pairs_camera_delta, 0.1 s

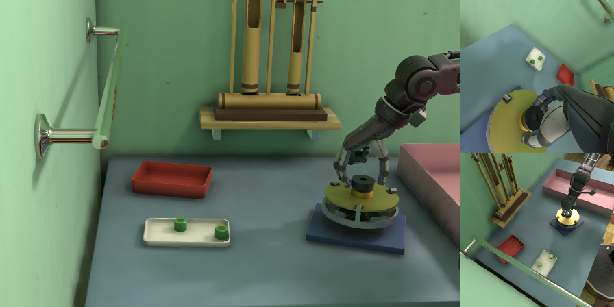R 237 46 1219, 10 94 33, -98 4 19, 45, tips 12 10 105, 20 68 105, 5 68 105, -9 34 55, -18 33 50. Base. Camera 1373, 4 -93 -36

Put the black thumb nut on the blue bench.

position x=-1 y=-1 z=+0 rotation rx=-1.2 ry=+27.0 rz=+10.4 thumb thumb_x=+0 thumb_y=+0 thumb_z=+0 index index_x=+0 index_y=+0 index_z=+0 middle middle_x=+0 middle_y=+0 middle_z=+0 ring ring_x=+0 ring_y=+0 ring_z=+0 little little_x=+0 little_y=+0 little_z=+0 | base forward=+0 left=+0 turn_left=+0.0
